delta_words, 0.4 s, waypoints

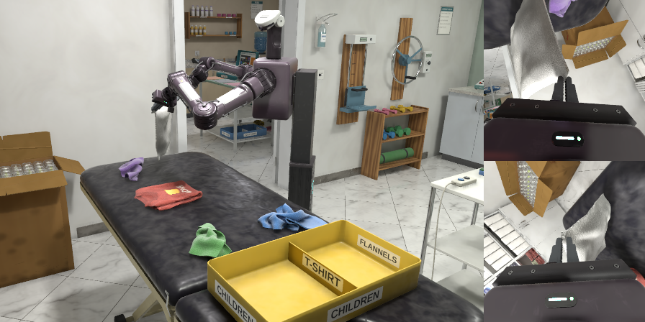R -367 421 2329, -72 67 -17, 69 68 -24, 8. L -420 420 2106, -61 59 53, -79 -39 -48, 4. Base. Camera 1576, 0 31 95, 100 -2 0

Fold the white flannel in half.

R right 0 close 2 L right 0 tipaway 0 close 4 B500500500
